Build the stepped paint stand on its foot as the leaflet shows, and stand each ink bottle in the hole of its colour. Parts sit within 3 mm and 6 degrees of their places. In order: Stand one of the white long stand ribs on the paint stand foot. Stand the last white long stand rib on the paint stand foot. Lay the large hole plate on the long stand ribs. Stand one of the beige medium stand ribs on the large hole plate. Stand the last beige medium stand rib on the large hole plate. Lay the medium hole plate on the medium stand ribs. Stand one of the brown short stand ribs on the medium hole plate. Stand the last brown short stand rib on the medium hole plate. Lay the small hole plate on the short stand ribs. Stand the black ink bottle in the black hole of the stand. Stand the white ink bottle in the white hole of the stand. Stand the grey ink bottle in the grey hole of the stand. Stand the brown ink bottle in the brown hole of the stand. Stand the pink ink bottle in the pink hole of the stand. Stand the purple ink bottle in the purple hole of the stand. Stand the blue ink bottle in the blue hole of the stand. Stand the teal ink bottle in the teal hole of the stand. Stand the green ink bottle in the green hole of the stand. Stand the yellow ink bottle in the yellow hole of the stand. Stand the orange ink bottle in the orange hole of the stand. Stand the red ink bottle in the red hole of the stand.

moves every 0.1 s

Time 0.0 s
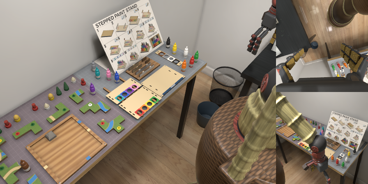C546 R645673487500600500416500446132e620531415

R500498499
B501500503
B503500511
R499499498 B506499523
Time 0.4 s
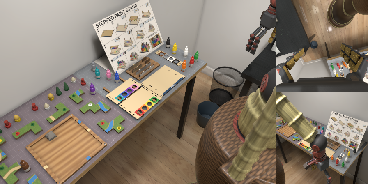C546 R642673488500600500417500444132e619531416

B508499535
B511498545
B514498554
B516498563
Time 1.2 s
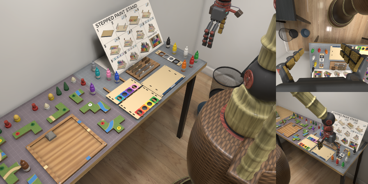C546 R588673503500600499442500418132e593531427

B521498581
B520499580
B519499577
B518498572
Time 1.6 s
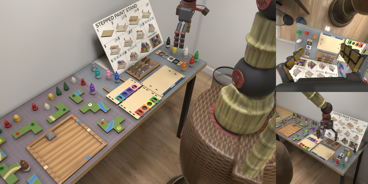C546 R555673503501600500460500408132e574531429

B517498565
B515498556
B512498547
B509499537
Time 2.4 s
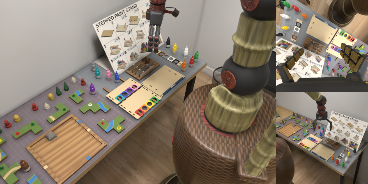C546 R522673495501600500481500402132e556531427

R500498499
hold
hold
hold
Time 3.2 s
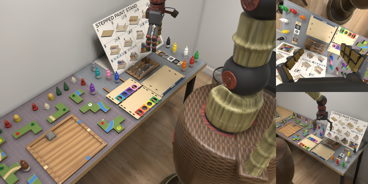C546 R521673495501600500471500404132e555531428

R496518506500534500500
R496522507500537500460
R496522507501538501460
R496524506501538501460
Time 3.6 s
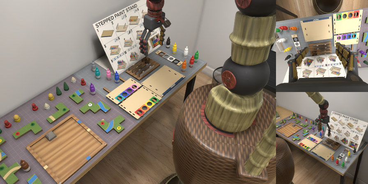C546 R519684499500600500422500437100e552537435

R496526506501538500460
R495528507500538500460
R494529508500539500460
R495529508501539500460
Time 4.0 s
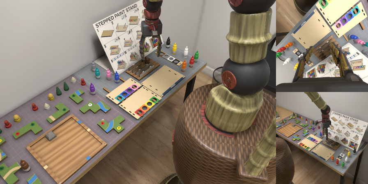C546 R517695502501600499402500481068e547545443

R496527507501539501460
R496524505501538501460
R497523505501538500464
R496526506501535500500
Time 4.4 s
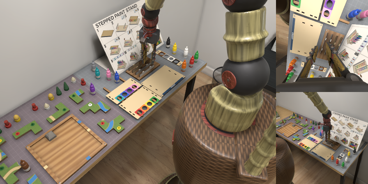C546 R515708506501600500410501543027e544553449

R495529506501531501500
R497523504500522501500
R499513501500513500500
R501504500501506500500
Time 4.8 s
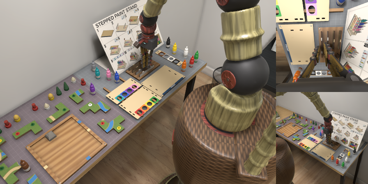C546 R513716508500600499424501565014e541561454

R501502498
hold
hold
R501499499
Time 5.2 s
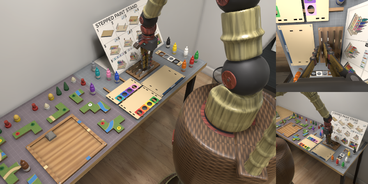C546 R513717507500600500425500567014e541561455

hold
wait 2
R501497498
R501496498
hold
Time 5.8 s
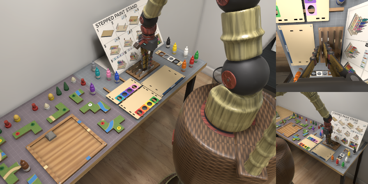C546 R513717507500600500425500567014e541561454

hold
hold
R501505499
R501512499
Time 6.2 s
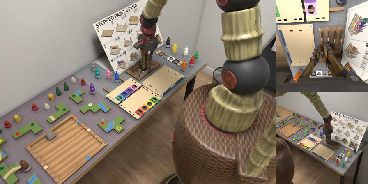C546 R513718507500600500425500567014e541562455

R501516498
R500514500500500500486
R500508499
R500502499
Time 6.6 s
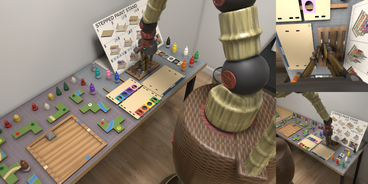C546 R513724507500600500425501567014e539566457

hold
hold
hold
hold
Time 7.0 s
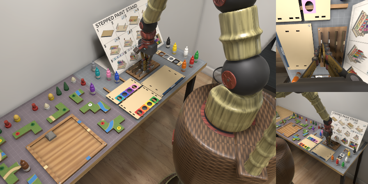C546 R513724507500600500425501567004e539566457

hold
hold
R501492499500499500500
R503486499500497500500
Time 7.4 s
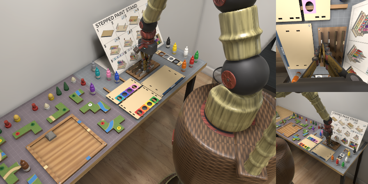C546 R513724507500600500425501566003e539566457

R512484499500487500500
R521487499500476500500
R526492499500469500500
R526495499500465500500
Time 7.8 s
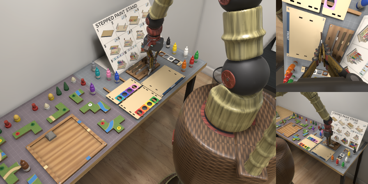C546 R522719507500600500407500536003e544561456

R528497499500463500500
R531497499500463500500
R533498499501463500500
R534499498501463499500
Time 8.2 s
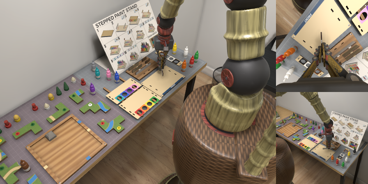C546 R533718507499600500401499489003e552559456

R531500498500463499500
R527500499500463499500
R526503499500466499500
R525504499501471500500
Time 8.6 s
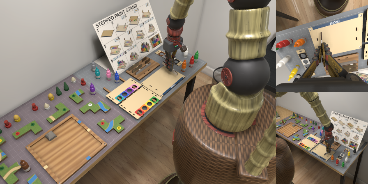C546 R546720507500600500422500437003e558559457

R517505499500480500500
R509504499500488500500
R503504499500494499500
R501502499
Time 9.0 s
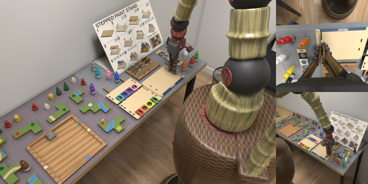C546 R549722507500600500434500425003e561560459

R500501499
hold
hold
hold
R500500499
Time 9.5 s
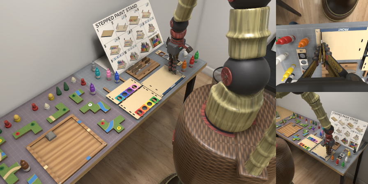C546 R549723507500600500433500425003e560561459

R500502499501500501500
R500503499
hold
R501501499
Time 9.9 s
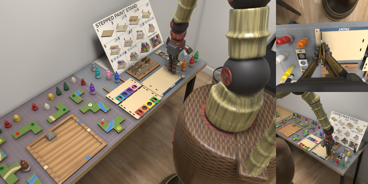C546 R549724507500600501433500425003e560562460

R501501499
R501502499
R501501499
R501501499500500500500
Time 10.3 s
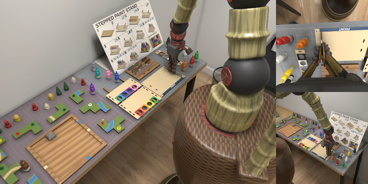C546 R549725507500600500433500425003e560563460

hold
hold
R501500499500500500510
R501500499500500500508
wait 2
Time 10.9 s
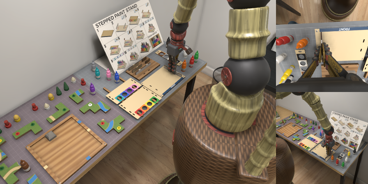C546 R549725507500600500433500425004e560563460

hold
hold
R501492498
R501483498
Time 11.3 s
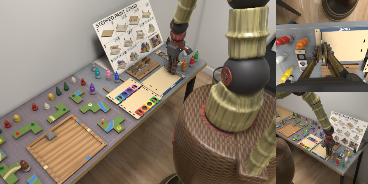C546 R549725507500600500433500425014e560562460

R500475499501501500500
R500471499500503500500
R493474500500510500500
R481482502500520500500
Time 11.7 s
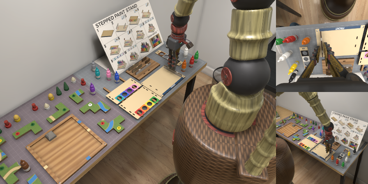C546 R548715507500600501429500430014e561555455

R472490503500528500500
R471495503499533500500
R470498502499536501500
R468499502500537501500
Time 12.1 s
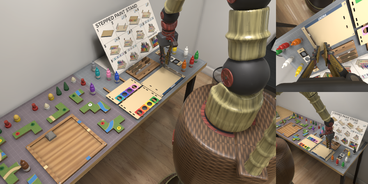C546 R538712508501600500407501462014e554555454

R465499503500537500500
R464499503500537500500
R466500503500537501500
R470501502501537501500
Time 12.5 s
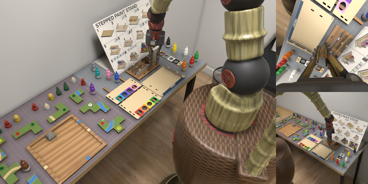C546 R521713510501600500402501521014e546558455

R472502502500535501500
R472504502500531501500
R478506501500524501500
R488506500500515501500
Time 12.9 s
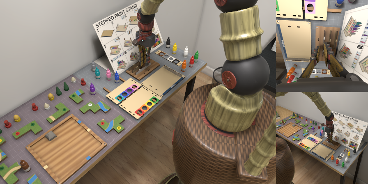C546 R510715511501600500419501559014e539562456

R496504500500507501500
R500502500501503500500
hold
R501500498
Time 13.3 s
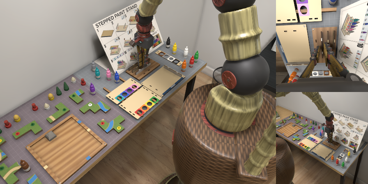C546 R508717512501600500426501567014e538564456

hold
hold
hold
R501504499
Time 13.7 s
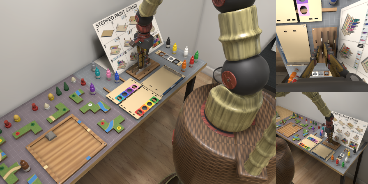C546 R508718512501600500426500567014e538564456

R501510499
R501514499500499501500
R500512500500499501486
R500507499
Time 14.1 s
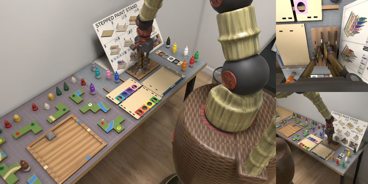C546 R508724512500600499425500566014e537568459

R500502498
hold
hold
hold
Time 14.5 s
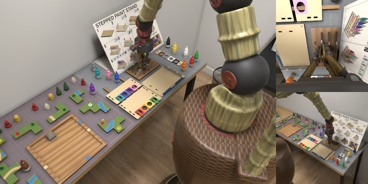C546 R508724511500600500425500566005e537569459

hold
hold
hold
R501492499
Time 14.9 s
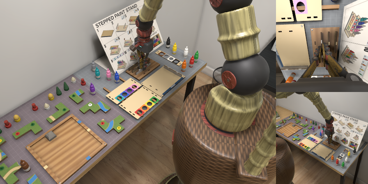C546 R508724512500600500425500566003e537569459

R502486498500497500500
R505484489500487500500
R509488479500477500500
R510492474500469500500
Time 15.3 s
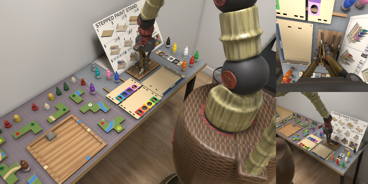C546 R510719508500600500415500552003e539563455

R510494474500465499500
R510497472500463499500
R512499469499463500500
R513499468500463500500
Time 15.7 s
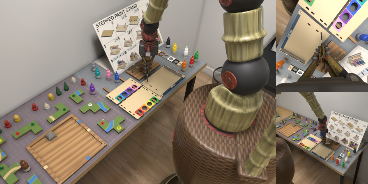C546 R514718496500600500400500502003e540558450

R513499468500464500500
R511499469500463500500
R510501472499464500500
R510503474500467500500
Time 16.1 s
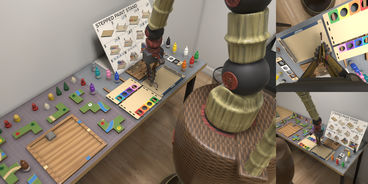C546 R519719483500600500416500446003e542555445

R510505476500471500500
R508505482500479499500
R504504491500488500500
R501504497500494500500
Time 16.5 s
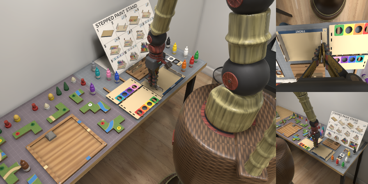C546 R522722477500600500433500426003e541555444

R501503499
R500501500500500500500
hold
R501499499
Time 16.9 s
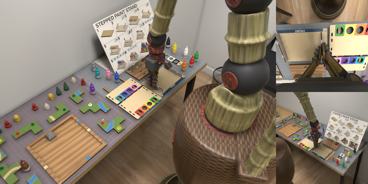C546 R521723477500600500434500425003e541556444

hold
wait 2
R501499499
R501500498
R501501498
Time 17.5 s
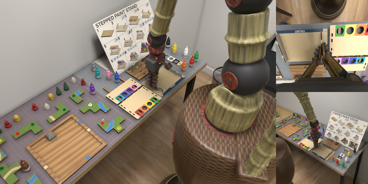C546 R522723477500600500433500425003e541556444

R501501498
R501501499
R501501499
R501501499
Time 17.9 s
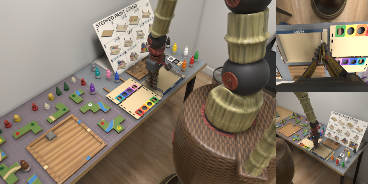C546 R522724476500600500433500425003e541557445

R501501499
hold
R501500499500500500500
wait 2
R500500499500500500510
R500500499500500500508
hold
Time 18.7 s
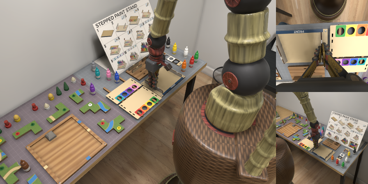C546 R522725477500600500433500425003e540558445

hold
hold
hold
hold
hold
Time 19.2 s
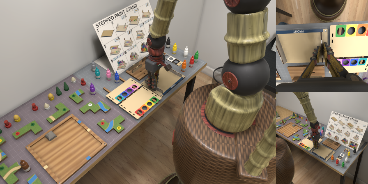C546 R522725477501600500433500425014e540558446

hold
hold
R501496499
R501488499
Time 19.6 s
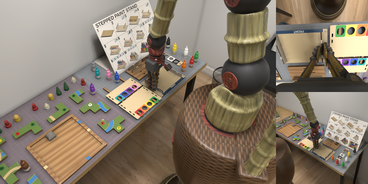C546 R522725476500600500433500425014e540558445

R501479499
R501472498500498500500
R500472495500495500504
R497480486500485500500
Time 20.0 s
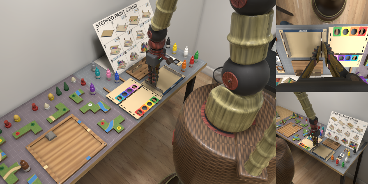C546 R522715476500600500436500423014e543550440

R495489477500475500500
R494496472500468500500
R493500471500465500500
R493502469500464500500
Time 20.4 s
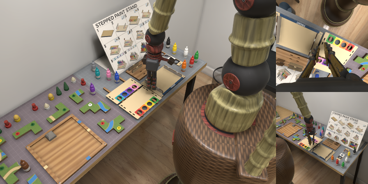C546 R519713466500600500473501404018e541547434

R493503466500463500500
R492503465500463500500
R492504464500464500500
R493505467499464500500
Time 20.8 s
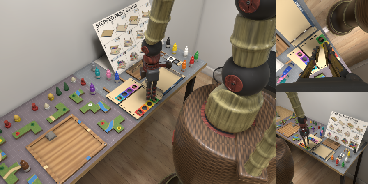C546 R515716450501600501533501405018e537546427

R494505471499464501500
R494506473499468501500
R495508474500473501500
R497508482500481500500
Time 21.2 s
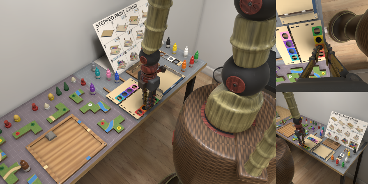C546 R513719439500600501570500429018e532548423

R499507491500489500500
R500504498499495500500
R501503499
R501501500500500501500
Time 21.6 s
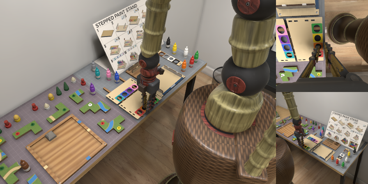C546 R512721438500600500575500434018e530550423

hold
hold
hold
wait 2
R500499500
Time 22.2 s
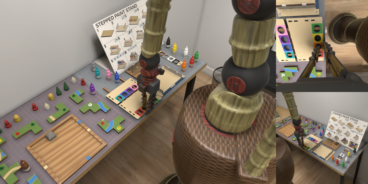C546 R512721438500600500575500433018e530550423

hold
hold
hold
R501502500
R501506500
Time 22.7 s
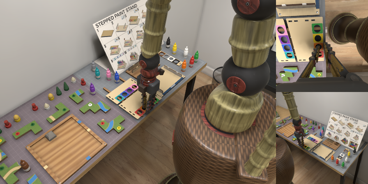C546 R512722438500600500575500433018e529551424

R502508500
R502507499500500500482
R502505499
hold
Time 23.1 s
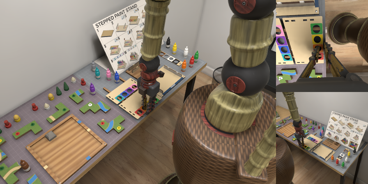C546 R512726438500600500575500433018e528554425

hold
hold
hold
hold
hold
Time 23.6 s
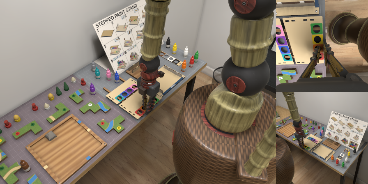C546 R512726438500600500575500433012e528554425

hold
R501491500
R504483503
R512479514
